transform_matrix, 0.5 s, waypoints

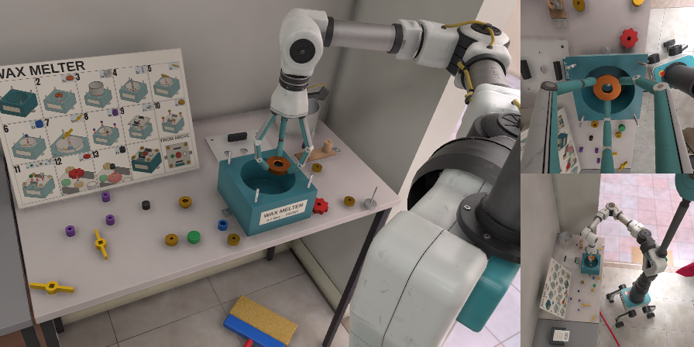R 447 -293 121, 0 -1 -100, -62 79 -1, 49, tips 0 -31 199, 27 16 199, -26 15 199. Base. Camera 0 390 753, 45 -63 -64, -74 -66 13
matrix: -0.788 -0.616 -0.003 0.447 -0.616 0.788 -0.010 -0.293 0.009 -0.006 -1.000 0.121; gripper: 0.049; thumb: 0.000 -0.031 0.199; index: 0.027 0.016 0.199; middle: -0.026 0.015 0.199
base: 0.000 0.000 0.000

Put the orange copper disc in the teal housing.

matrix: -0.788 -0.616 0.001 0.454 -0.616 0.788 -0.001 -0.270 -0.001 -0.001 -1.000 0.060; gripper: 0.034; thumb: 0.000 -0.017 0.196; index: 0.010 0.004 0.194; middle: -0.008 0.005 0.194
